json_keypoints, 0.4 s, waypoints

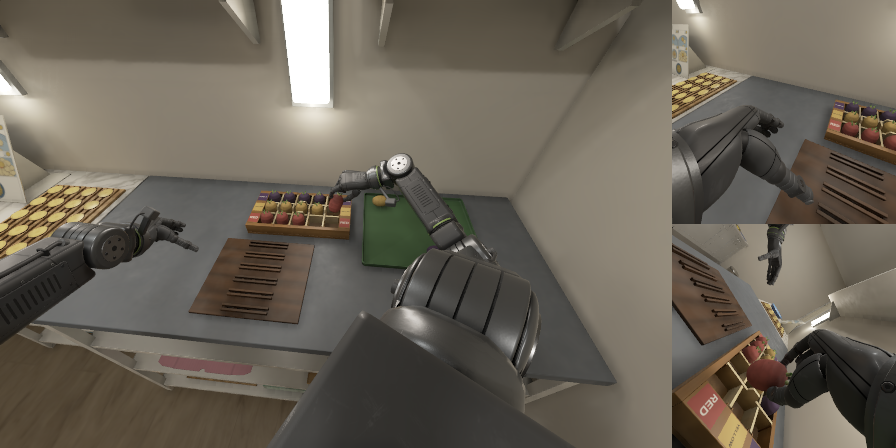R 443 -553 988, 52 5 -85, 65 62 44, 19, tips 12 17 104, 13 60 105, 6 38 53, -9 36 47, -18 35 43. L 615 -185 1032, -19 -58 -80, -97 22 7, 81, tips 13 10 103, 18 -89 104, 3 -90 105, -11 -90 102, -24 -88 86. Base. Head -54 45. Camera 102 -69 1472, 41 -57 -71, -81 -59 0
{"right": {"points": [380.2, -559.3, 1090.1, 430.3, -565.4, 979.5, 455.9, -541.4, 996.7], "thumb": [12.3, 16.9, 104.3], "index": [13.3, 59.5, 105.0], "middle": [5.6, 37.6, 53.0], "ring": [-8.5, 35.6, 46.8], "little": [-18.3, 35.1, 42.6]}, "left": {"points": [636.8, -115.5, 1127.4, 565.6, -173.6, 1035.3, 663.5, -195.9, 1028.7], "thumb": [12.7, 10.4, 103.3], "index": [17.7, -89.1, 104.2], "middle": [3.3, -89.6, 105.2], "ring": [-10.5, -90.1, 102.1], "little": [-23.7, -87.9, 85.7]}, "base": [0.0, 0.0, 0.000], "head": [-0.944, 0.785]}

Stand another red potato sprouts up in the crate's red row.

{"right": {"points": [405.8, -501.9, 1080.9, 480.7, -521.7, 988.5, 486.1, -498.0, 991.0], "thumb": [14.3, 37.0, 99.2], "index": [15.4, 41.9, 99.8], "ring": [-9.0, 35.0, 47.3], "little": [-18.0, 35.1, 42.7]}, "left": {"points": [636.7, -115.4, 1127.5, 565.5, -173.5, 1035.3, 663.4, -195.8, 1028.8]}}
